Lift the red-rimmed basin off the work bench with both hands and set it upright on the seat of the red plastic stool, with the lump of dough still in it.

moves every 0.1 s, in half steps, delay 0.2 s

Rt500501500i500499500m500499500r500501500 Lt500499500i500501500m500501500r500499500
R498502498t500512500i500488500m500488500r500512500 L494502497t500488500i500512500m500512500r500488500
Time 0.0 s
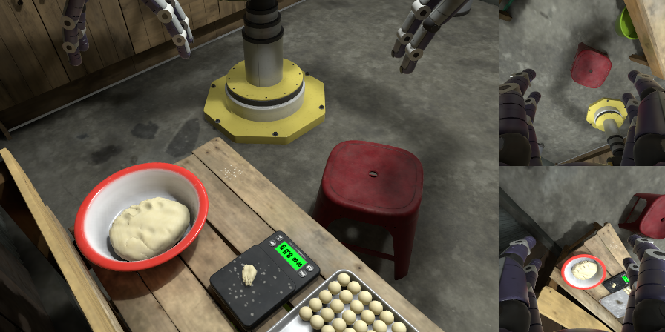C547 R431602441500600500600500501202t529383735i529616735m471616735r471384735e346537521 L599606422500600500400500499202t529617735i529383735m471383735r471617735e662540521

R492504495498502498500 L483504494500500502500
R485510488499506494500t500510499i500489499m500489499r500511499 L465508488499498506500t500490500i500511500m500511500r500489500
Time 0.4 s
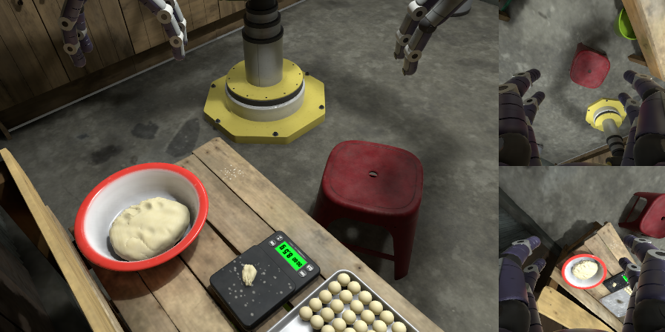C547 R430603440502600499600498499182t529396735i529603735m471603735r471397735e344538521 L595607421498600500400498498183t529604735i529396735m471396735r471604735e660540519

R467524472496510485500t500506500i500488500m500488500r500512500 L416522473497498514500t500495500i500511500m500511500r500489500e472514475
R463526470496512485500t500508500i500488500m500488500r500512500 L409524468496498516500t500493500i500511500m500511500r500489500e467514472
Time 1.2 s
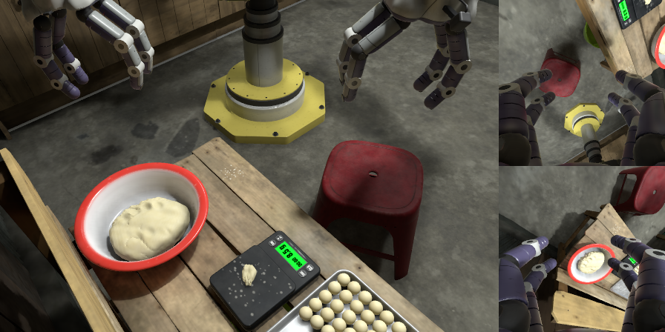C547 R416615427522597492596477482132t529416734i529574734m471574734r471426734e329552527 L557617408478598497403478495135t529585735i529424735m471424735r471576735e643548506

R465530468494512483500t500510500i500488500m500488500r500512500 L405526468494496519500t500490500i500512500m500512500r500488500
R467532468494512485500t500510500i500488500m500488500r500512500 L407526468494496519500t500490500i500512500m500512500r500488500e468526477
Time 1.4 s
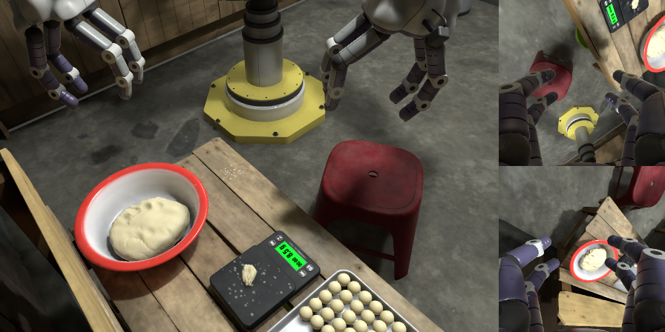C547 R412618423527596489593471478118t529422734i529566734m471566734r471434734e325556529 L546619404472596496404472495122t529579735i529431735m471431735r471569735e639552502

R467532468492514485500t500511500i500488500m500488500r500512500 L405528468494498517500t500490500i500512500m500512500r500488500
R467532470492514483500t500512500i500488500m500488500r500512500 L407528468494498517500t500489500i500512500m500512500r500488500
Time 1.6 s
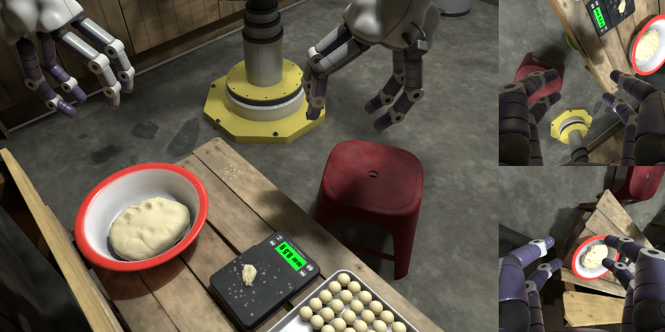C547 R409621420532594486590466474104t529429734i529559734m471559734r471441734e322560531 L535622401467594494406466493108t529572735i529439735m471439735r471561735e634555499

R469532469494514483500t500512500i500488500m500488500r500512500 L405530468494496519500t500489500i500512500m500512500r500488500
R471536467494514485500t500512500i500495500m500495500r500505500 L407532466494496519500t500488500i500511500m500511500r500489500
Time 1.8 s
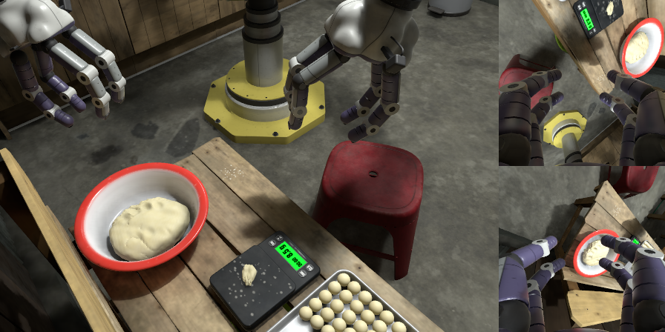C547 R406624416536592482587460471089t529437734i529551734m471551734r471449734e319564533 L525625397461592493408461493094t529565735i529446735m471446735r471554735e628558496

R471534469494514485500t500512500i500495500m500495500r500505500 L405530468492496517500t500488500i500506500m500506500r500494500
R471536469494514483500t500512500 L405532468492496517500t500488500i500504500m500504500r500496500e460534482
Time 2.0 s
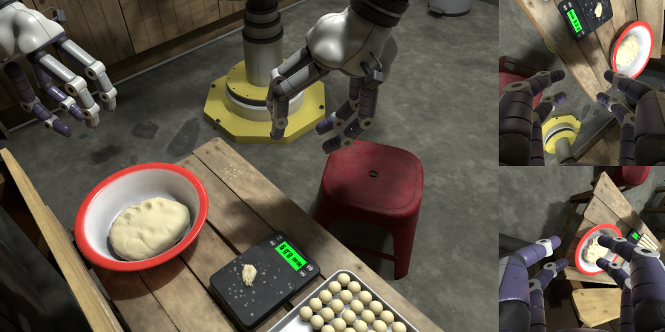C547 R403628412540589479583455467075t529445734i529546734m471546734r471455735e317567534 L514628394456589492411455493079t529558735i529453735m471453735r471547735e623563494

R475538467492514483500t500501499i500495499m500495499r500505499e478530520 L407534468494496517500t500499499i500503499m500503499r500498499e459536486
R479540468492514485500t500507498i500486497m500486497r500514497 L411536468494496517500t500495499i500510498m500510498r500490498
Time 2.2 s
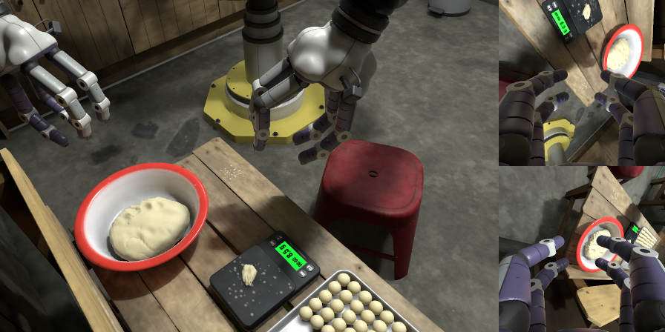C547 R400632409544586476578450464066t529453734i529544734m471544734r471456734e315571536 L503632390451587490413450493068t529550735i529456735m471456735r471544735e617566491

R485538470494514485500t500503499i500496499m500496499r500504499 L411536470492496519500t500494500i500501500m500501500r500499500
R491538475494512485500t500511499i500490498m500490498r500510498 L420538473492496517500t500491499i500508498m500508498r500492498
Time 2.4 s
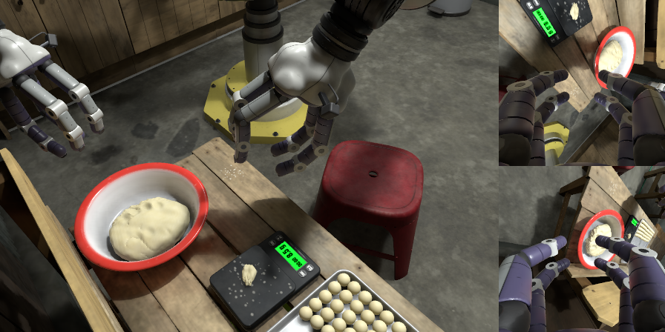C547 R398636405548583472574445461060t529453733i529539733m471539733r471461733e313574537 L493635387446584489417445492065t529549734i529459734m471459734r471541734e610571489

R496536477493510487500t500499501i500504501m500504501r500496501 L434540477495496514500t500497500i500495501m500495501r500504501
R502524484495508491500t500498502i500508502m500508502r500492502 L452528483495496512500
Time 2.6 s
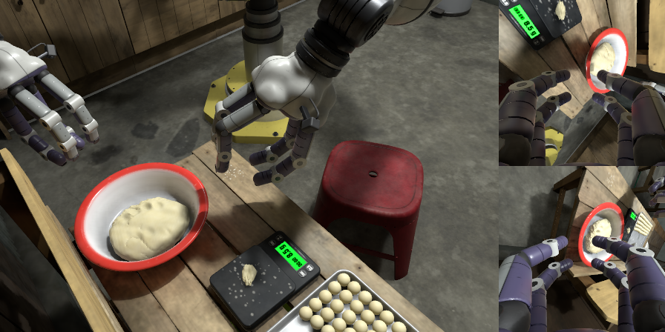C547 R397640402551580469569440459051t529459733i529535733m471535733r471465733e312577538 L484640384442580488420441492056t529543734i529462734m471462734r471539734e605576488

R507514491497506494500 L469520489
R506508497 L485514494495498506500
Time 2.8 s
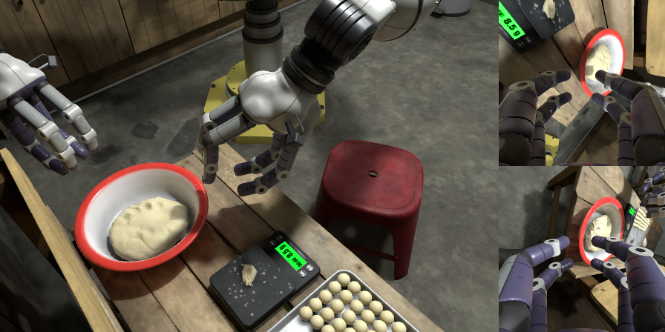C547 R397643400553578466565437458054t529458734i529538733m471538733r471463733e311580539 L478643382439578487422438492057t529542734i529459734m471459734r471540734e601580487

R502506500498502500500
R502500500498502500500
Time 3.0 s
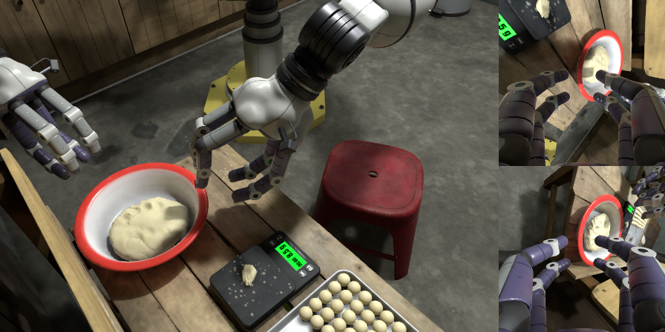C547 R397644399553577465564436457060t529457735i529542734m471542734r471458734e311580539 L476644381438577486423437492060t529542734i529457735m471457735r471542735e601582487

hold
hold
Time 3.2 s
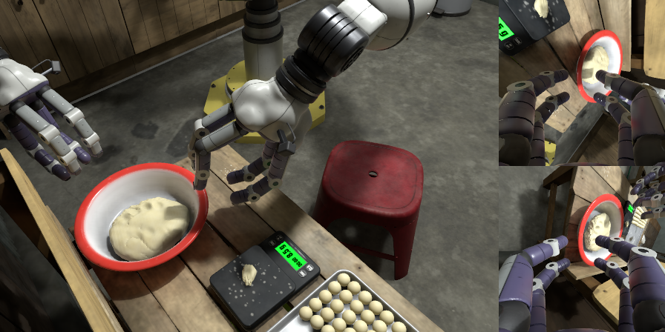C547 R398644399553577464563436457060t529457735i529543735m471543735r471458735e310580539 L476644381437576485424436492060t529542734i529457735m471457735r471542735e602582487

R504506498 L496508500
R511514495 L488514497
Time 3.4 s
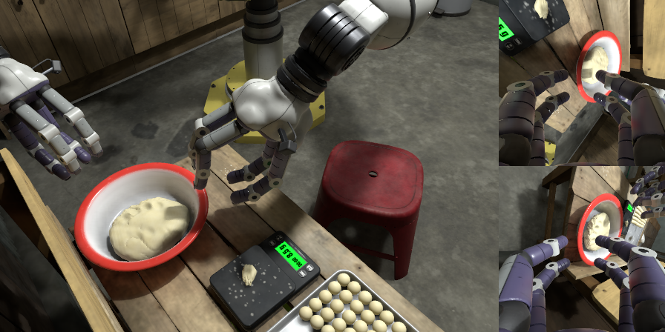C547 R398644399553577464563436457060t529457735i529543735m471543735r471458735e310580539 L476644381437576485424436492060t529542734i529457735m471457735r471542735e602582487

R521526488 L476526495
R530538481t500502500i500499500m500499500r500501500 L466538494t500499500i500501500m500501500r500499500
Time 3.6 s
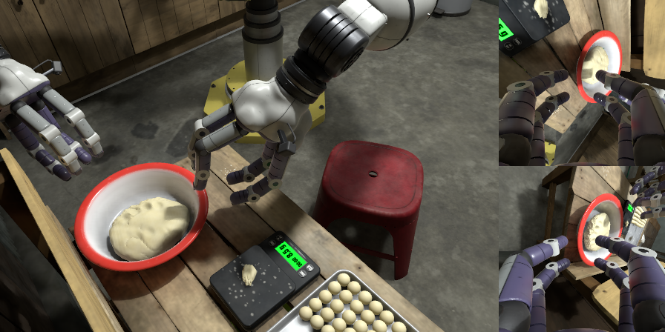C547 R399646398553577464563436457060t529457735i529543735m471543735r471458735e311581539 L475646381437576485424436493060t529542734i529457735m471457735r471542735e601583486

R537544478t500513500i500488500m500488500r500512500 L463544492t500489500i500512500m500512500r500488500
R537548478 L461546490t500489500
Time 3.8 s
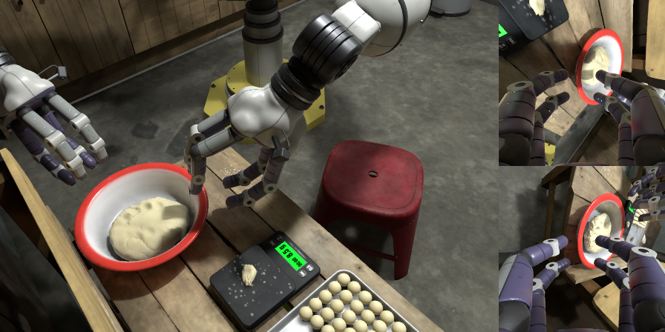C547 R402650396553577464563436457060t529457735i529543735m471543735r471458735e313582536 L471650380437576485424436492060t529542734i529457735m471457735r471542735e596585486

R528540483t500513500i500488500m500488500r500512500 L467540490t500489500i500512500m500512500r500488500
R517528488t500513500i500488500m500488500r500512500 L477528493t500489500i500512500m500512500r500488500
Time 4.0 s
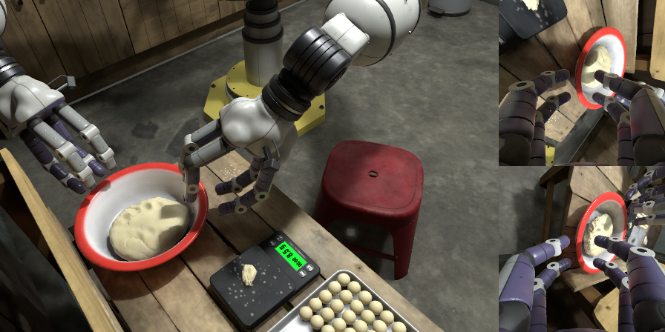C547 R406655394553577465564436457041t529467735i529534735m471534735r471466735e315584532 L467655379437576486424436492042t529533734i529466735m471466735r471533735e591589486

R511512493t500507500i500488500m500488500r500512500 L486512499t500489500i500512500m500512500r500488500
Rt500506500i500495500m500495500r500505500 L496504498t500498500i500504499m500504499r500496499
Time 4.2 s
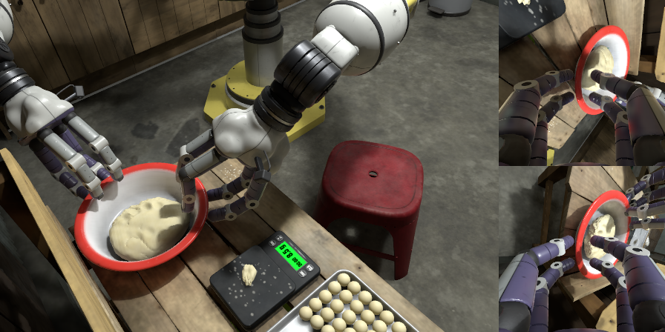C547 R408658393553577464564436457028t529475735i529528735m471528735r471472735e317585530 L464658379437576486424436492030t529527734i529472735m471472735r471527735e587591486

R502500500t500501500 Lt500492497i500513495m500513495r500487495
Rt500507498i500494498m500494498r500506498 Lt500497499i500505498m500505498r500495498
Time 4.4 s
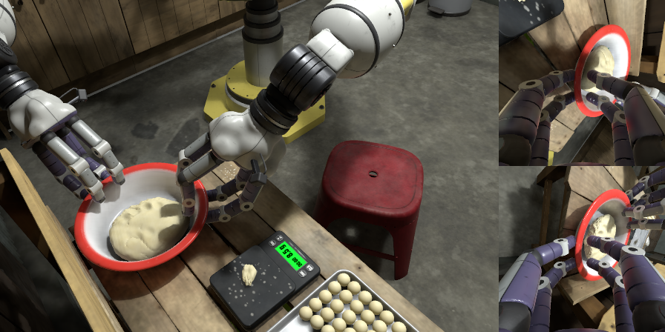C547 R409659392553577464563436457017t529479735i529521735m471521735r471479735e317585530 L464659379437576485424436492018t529522734i529478735m471478735r471521735e587591486

Rt500501500i500499500m500499500r500501500 Lt500490497i500514496m500514496r500486496
Rt500505498i500493498m500493498r500507498 Lt500487495i500521492m500519493r500481493
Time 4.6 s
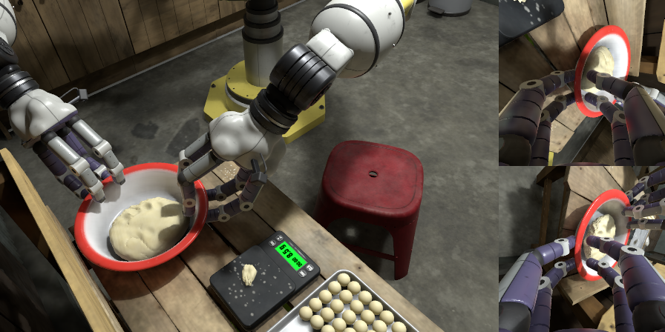C547 R409659392553577464563436457015t529481735i529521734m471521734r471479734e317585530 L464659379437576485424436492010t529518733i529483732m471485732r471515732e587591486

Rt500509496i500488495m500488495r500512495 Lt500490496i500517493m500515494r500485494
R500500500t500515494i500478491m500478491r500522491 L498498500t500490495i500521490m500518491r500480490
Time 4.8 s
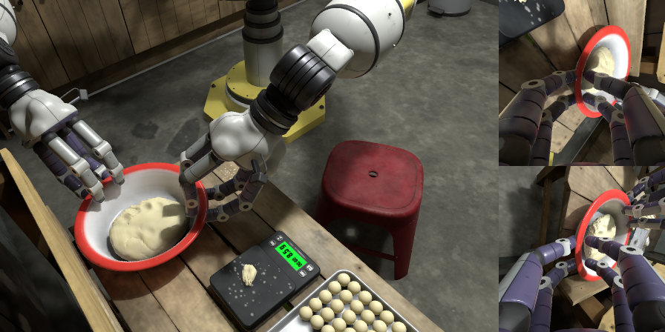C547 R409659392553577464563436457011t529483734i529519734m471519734r471481734e317585530 L464659378437576485424436492002t529513731i529486732m471489731r471513732e587591486

Rt500517493i500478490m500478490r500522490 Lt500491496m500517492
R500498500m500480491 Lr500480491
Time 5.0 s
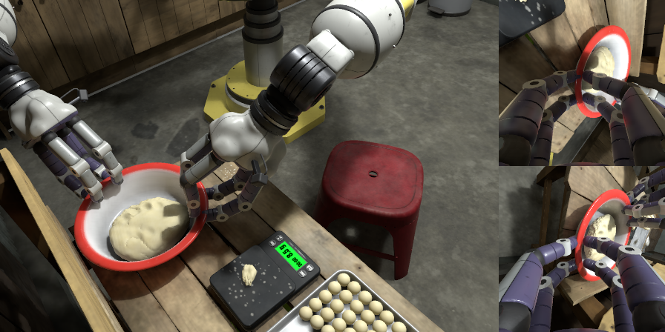C547 R409659392553577464563436457002t529486733i529513732m471513731r471487732e317585530 L464659378437576485424436492000t529512731i529486732m471489731r471512731e587592486

hold
hold
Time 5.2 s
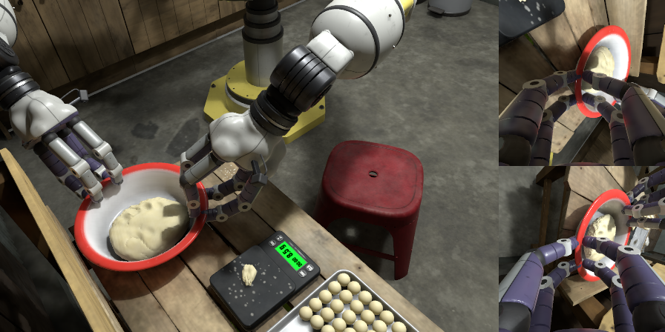C547 R409659392554576464563435457000t530487733i529512731m471512731r471488732e317585530 L464659378437576485424435492000t529512730i529486732m471489731r471512731e587592486

Ri500481491
hold
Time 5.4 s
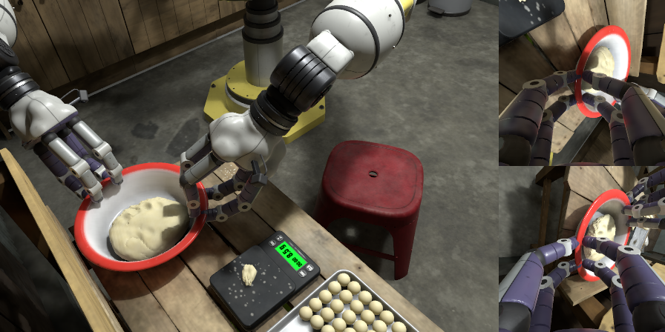C547 R409659392554576463563435457000t530487733i529512731m471512731r471488732e317585530 L464659378437576485424435492000t529512730i529486732m471489731r471512731e587592486

hold
L500496500
R498496502
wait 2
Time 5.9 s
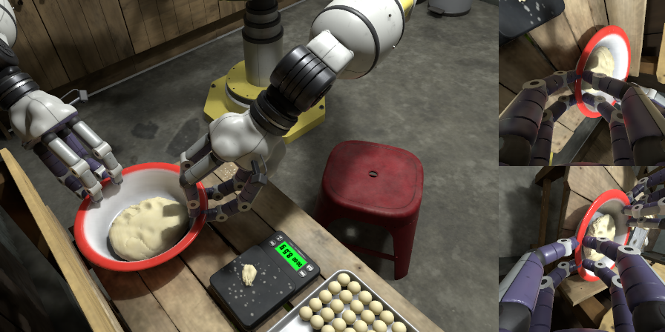C547 R409659392554576463563435458000t530487733i529512731m471512731r471488732e316585531 L463659378437576485424435492000t529512730i529486732m471489731r471512731e587592486

R500496500 L502496500
R500490500 L502488500
R500480500 L502478500
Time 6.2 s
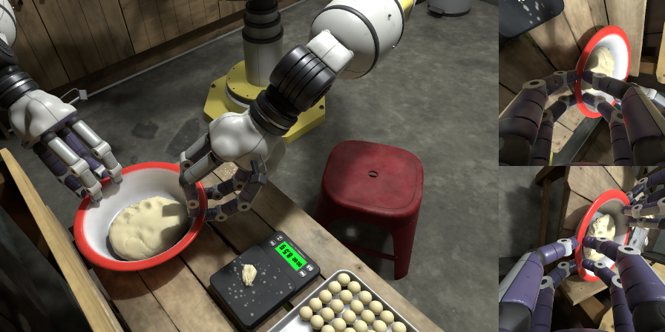C547 R409659392554576463563435457000t530487733i529512731m471512731r471488732e316585531 L463659379437576485424435492000t529512730i529486732m471489731r471512731e587592486

R502464502 L504462500m500517492
R506450503e504468500 L508452503i500521490
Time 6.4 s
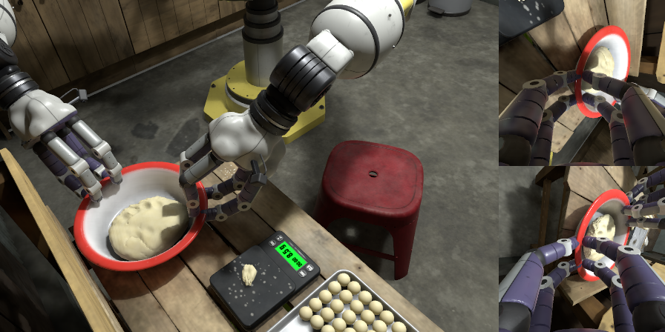C547 R409658392554576464563435457000t530487732i529512731m471511731r471487732e316585531 L463658379437576485424435492000t529511730i529486732m471489731r471512731e587591486

R511446507 L515446506
R517452510 L519450508
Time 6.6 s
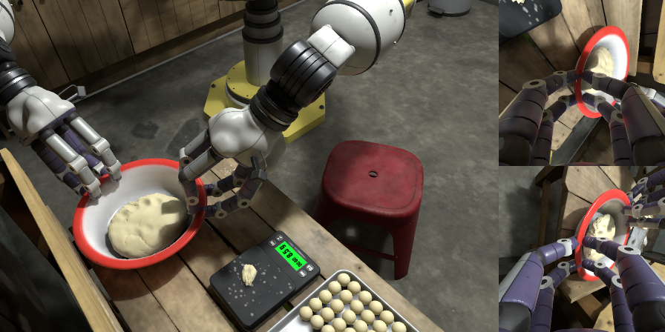C547 R409654392554576464562435457000t530487732i529512731m471511731r471487732e316582531 L464654379437576485424435492000t529511730i529486732m471489731r471512731e588588486

R517468510 L519464508
R513482507 L515482508e526480501
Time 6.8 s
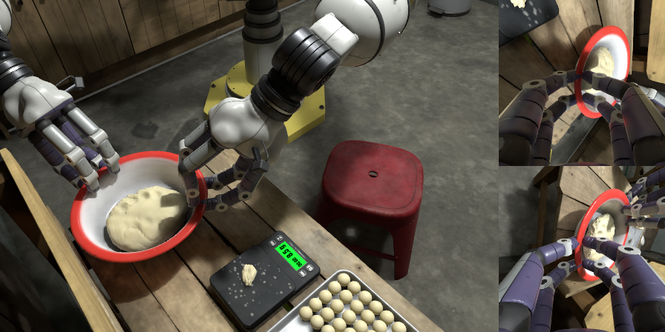C547 R411648393554576463562435457000t530487732i529512731m471511731r471487732e317580531 L465648380437576485424435491000t529511731i529486732m471489730r471512731e590585486

R506492505 L510492503e518486502
R502494502 L504492500
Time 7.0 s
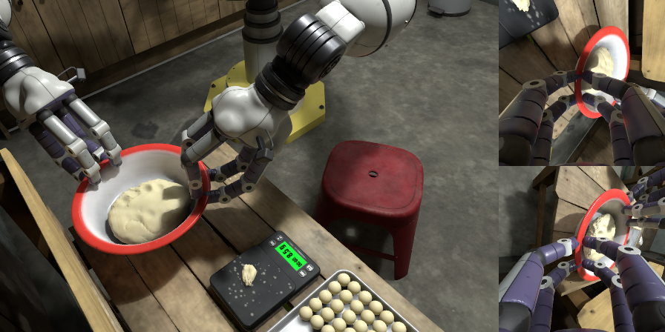C547 R413646394554576464563435457000t530487732i529512731m471511731r471487732e317579531 L467646380437576485424436492000t529511730i529486732m471489730r471512731e593583486

L502494500
hold
